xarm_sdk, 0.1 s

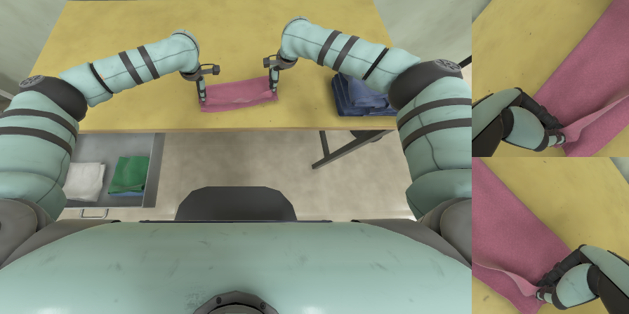R 570 -143 832, -40 -5 -92, 91 13 -40, 0, tips 13 33 104, 18 41 105, 4 38 105. L 528 122 831, -39 -6 -92, -91 -13 40, 0, tips 13 -32 105, 18 -41 105, 3 -38 105. Base. Head 0 63. Camera 128 0 1323, 32 0 -95, 0 -100 0
right.set_servo_cartesian([569.8, -143.4, 832.4, -156.2, -0.2, 98.1])
right.set_gripper_position(0)
right.move_thumb(12.7, 32.6, 104.5)
right.move_index(18.4, 41.1, 105.2)
right.move_middle(3.6, 38.5, 105.4)
left.set_servo_cartesian([528.1, 121.9, 831.4, 156.7, -0.1, -82.0])
left.set_gripper_position(0)
left.move_thumb(12.6, -31.5, 105.2)
left.move_index(18.3, -40.8, 105.1)
left.move_middle(3.0, -38.4, 105.1)
base.move(0.0, 0.0, 0.0)
head.move(-0.1, 63.0)

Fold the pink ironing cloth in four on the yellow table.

right.set_servo_cartesian([575.7, -142.9, 823.9, -161.1, -0.1, 97.9])
right.move_thumb(17.5, 66.5, 85.1)
right.move_index(14.1, 17.6, 91.0)
right.move_middle(4.6, 27.1, 98.2)
left.set_servo_cartesian([533.6, 122.9, 823.5, 161.0, -0.2, -82.0])
left.set_gripper_position(4)
left.move_thumb(17.7, -68.6, 83.9)
left.move_index(14.2, -16.9, 91.3)
left.move_middle(5.1, -27.0, 98.0)
base.move(0.2, -0.1, 0.0)
head.move(-0.1, 62.9)
